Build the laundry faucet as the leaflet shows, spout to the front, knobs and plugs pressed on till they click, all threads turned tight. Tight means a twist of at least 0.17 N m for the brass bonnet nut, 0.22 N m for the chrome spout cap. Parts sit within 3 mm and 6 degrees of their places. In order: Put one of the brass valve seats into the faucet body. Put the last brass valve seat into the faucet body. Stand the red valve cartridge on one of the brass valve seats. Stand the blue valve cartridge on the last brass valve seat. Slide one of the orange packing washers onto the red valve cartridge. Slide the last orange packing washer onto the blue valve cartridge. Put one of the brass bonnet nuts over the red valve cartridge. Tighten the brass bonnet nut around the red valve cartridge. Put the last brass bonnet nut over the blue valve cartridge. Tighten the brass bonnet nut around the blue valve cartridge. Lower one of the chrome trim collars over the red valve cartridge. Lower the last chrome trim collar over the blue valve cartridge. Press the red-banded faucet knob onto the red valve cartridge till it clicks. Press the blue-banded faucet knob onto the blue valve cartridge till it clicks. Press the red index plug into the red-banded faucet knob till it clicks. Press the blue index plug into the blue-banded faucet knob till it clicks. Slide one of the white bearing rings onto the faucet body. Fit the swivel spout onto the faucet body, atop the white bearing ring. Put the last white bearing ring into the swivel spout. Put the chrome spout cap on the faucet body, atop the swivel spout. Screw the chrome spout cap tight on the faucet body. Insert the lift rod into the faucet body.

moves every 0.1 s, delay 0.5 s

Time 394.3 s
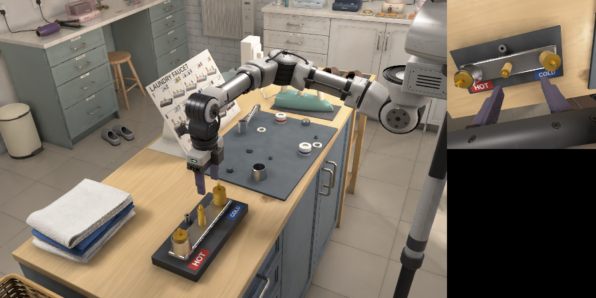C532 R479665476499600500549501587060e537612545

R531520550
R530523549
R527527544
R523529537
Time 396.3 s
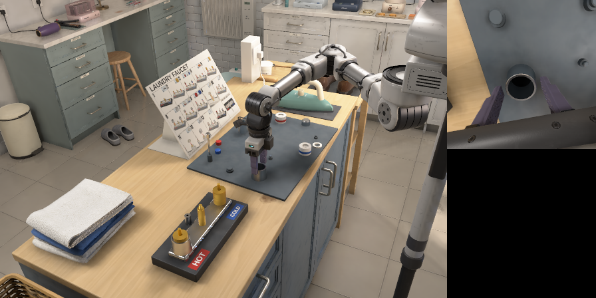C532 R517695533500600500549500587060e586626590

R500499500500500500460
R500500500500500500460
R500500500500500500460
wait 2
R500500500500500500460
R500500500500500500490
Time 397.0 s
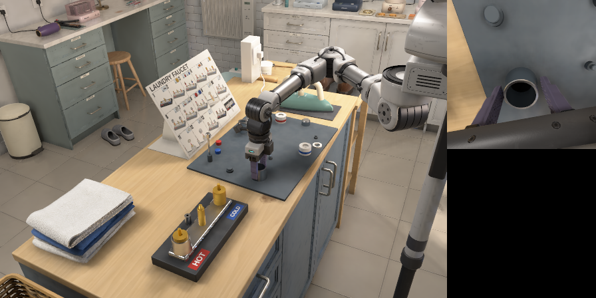C532 R517699532500600500549500587060e586628590

R500500500500500500490
R500494500500500500490
R499484500
R495471494
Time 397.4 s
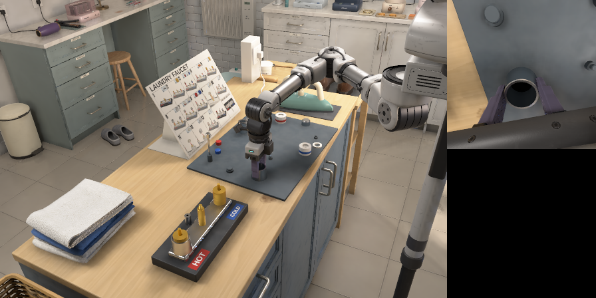C532 R517699532500600500549500587047e586628590

R488461483
R480458471e468481483
R474461463e460482477
R470466458e455484471
R468470455501500500500e454485466
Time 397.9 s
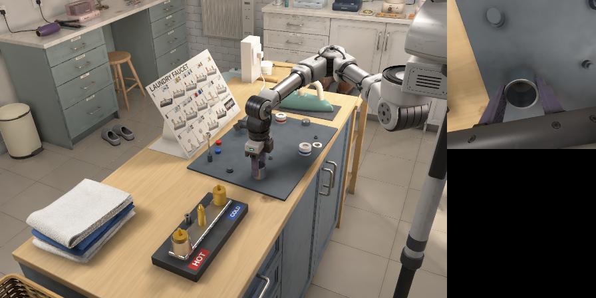C532 R517696532500600500549500587047e586627589

R467475452
R466480450
R468490453
R471504459
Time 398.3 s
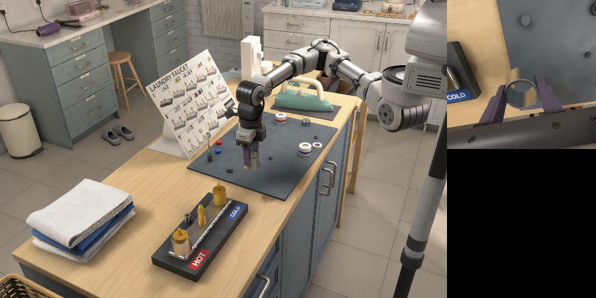C532 R509679521500600500549500587047e574619583

R479515472
R491520488
R499518498
R500512501
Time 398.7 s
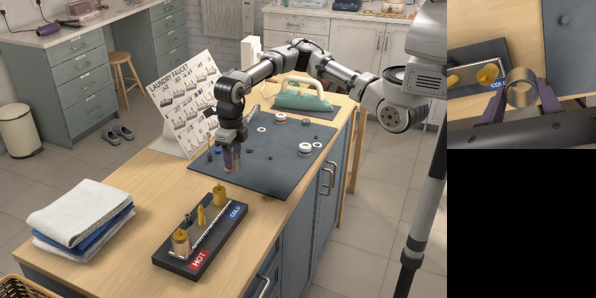C532 R493667501500600500549499587047e553613567

R500506500
hold
hold
hold
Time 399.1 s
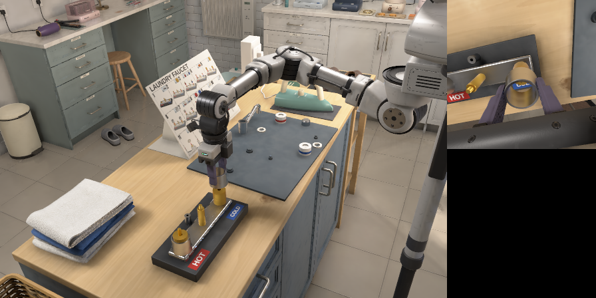C532 R484672489500600500549499587046e543615556

R500501500
R500502500
R500503500
R500503500
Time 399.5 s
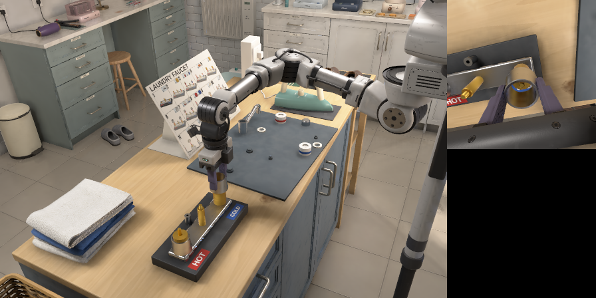C532 R484675489500600500549500587046e543616557

R500503500
R500502500
R500502500
R500502500
R500503500
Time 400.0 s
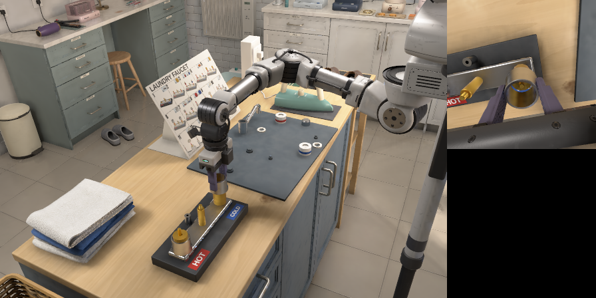C532 R484676489500600500549500587046e543617557

R500504500
R500505500
R500505500
R501505500
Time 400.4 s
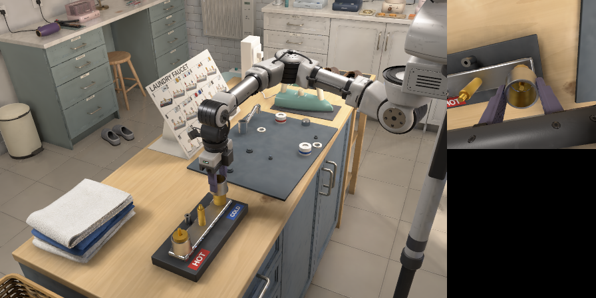C532 R484677489500600500549500587046e543617557

R501505500
R500505500
R500505500
R500505500
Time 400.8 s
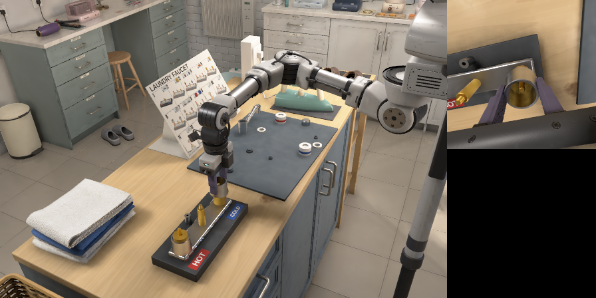C532 R484679489500600500549500587046e543618557

R500505500
R500505500
R500505500
R500505500
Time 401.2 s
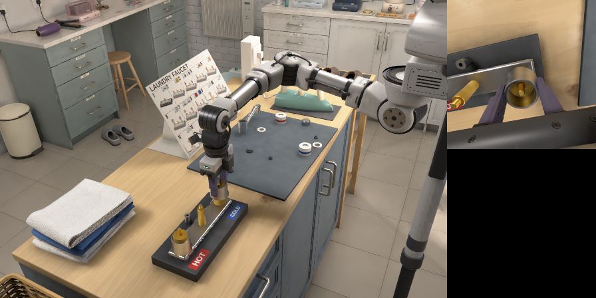C532 R484681489500600500549500587046e542619557

R500505500
R500505500
R500505500
R500505500
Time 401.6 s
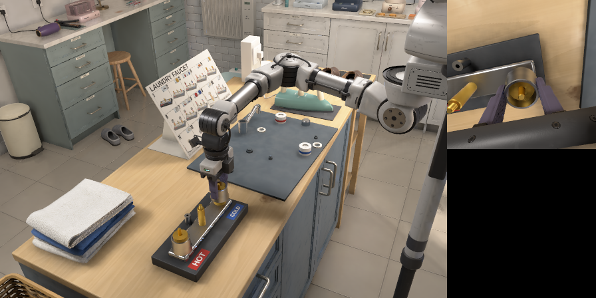C532 R484683489500600500549500587046e542620557

R500505500
R500505500
R500505500
R500504500
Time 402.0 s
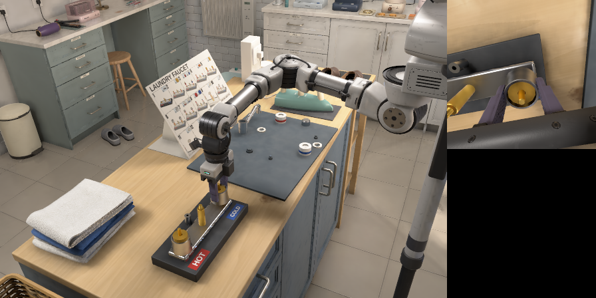C532 R484686489500600500549500587046e542621557

hold
hold
R500501500500500500510
hold
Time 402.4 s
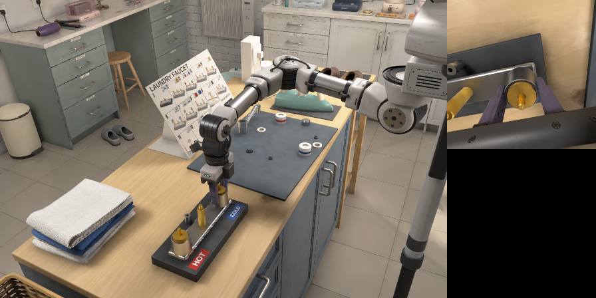C532 R484688489500600500549500587046e542622557

hold
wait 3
R500494500
R500482500
R501468504
